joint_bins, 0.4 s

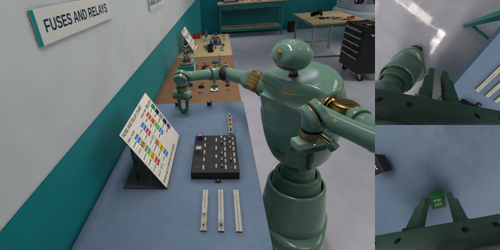R joints 139 102 -119 95 -136 118 -81, 367 -608 37, 0 0 -100, -58 81 0, 39. L joints 108 73 -69 133 158 -135 8, 373 300 152, 1 0 -100, 96 -26 1, 15. Torso joints 214. Base. Camera 1060 777 765, -40 -78 -48, -87 49 -8

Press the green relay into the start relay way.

127 128 126 128 130 124 130 87 128 128 128 128 128 128 128 35 128 128 128 128
